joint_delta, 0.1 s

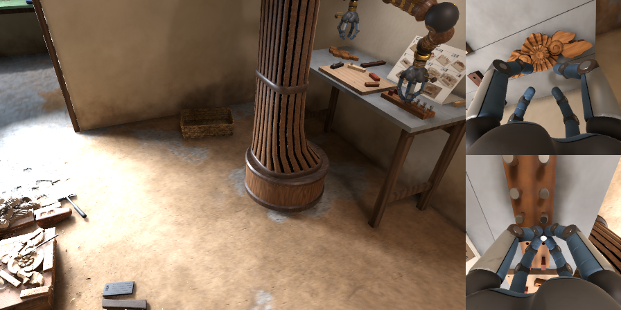R joints 85 80 -128 121 60 -64 -90, 430 -437 59, 0 0 -100, -72 70 0, 13, tips 0 -16 179, 17 0 180, 0 17 180, -17 0 179. L joints 64 65 -91 90 65 -89 -37, 686 433 143, 0 0 -100, -44 90 0, 62, tips 0 41 179, 41 0 179, 0 -41 179, -41 0 178. Torso joints 464. Base. Camera -1059 -1568 808, 31 75 -58, 93 -37 1

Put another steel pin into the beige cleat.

R500500500500500500500487t500502499i497500499m500497499r502500499 L500500500500500500500501t500500500i500500500m501500500r500500500 B500500500
